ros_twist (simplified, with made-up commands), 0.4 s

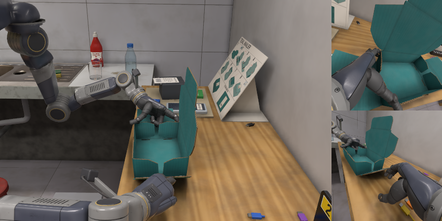R 520 -250 848, -4 61 -79, 72 57 40, 56, tips 15 11 124, 24 82 125, 6 82 125, -10 40 66, -22 39 60. L 522 105 851, 3 -84 -54, -98 -12 13, 96, tips 20 38 105, 21 -135 104, 4 -132 107, -10 -38 59, -20 -35 57. Base. Camera 550 -839 1335, 0 92 -40, 100 0 1

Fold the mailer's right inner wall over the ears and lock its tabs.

right_twist: {linear: {x: 0.003, y: 0.027, z: 0.053}, angular: {x: -0.01, y: -0.40, z: 0.55}}
right_gripper: {position: 0.056}
right_thumb: {thumb_x: 0.000, thumb_y: 0.000, thumb_z: 0.000}
right_index: {index_x: 0.000, index_y: 0.000, index_z: 0.000}
right_middle: {middle_x: 0.000, middle_y: 0.000, middle_z: 0.000}
right_ring: {ring_x: 0.000, ring_y: 0.000, ring_z: 0.000}
right_little: {little_x: 0.000, little_y: 0.000, little_z: 0.000}
left_twist: {linear: {x: 0.000, y: 0.000, z: 0.000}, angular: {x: 0.00, y: 0.00, z: 0.00}}
left_gripper: {position: 0.096}
left_thumb: {thumb_x: 0.000, thumb_y: 0.000, thumb_z: 0.000}
left_index: {index_x: 0.000, index_y: 0.000, index_z: 0.000}
left_middle: {middle_x: 0.000, middle_y: 0.000, middle_z: 0.000}
left_ring: {ring_x: 0.000, ring_y: 0.000, ring_z: 0.000}
left_little: {little_x: 0.000, little_y: 0.000, little_z: 0.000}
cmd_vel: {linear: {x: 0.000, y: 0.000}, angular: {z: 0.000}}
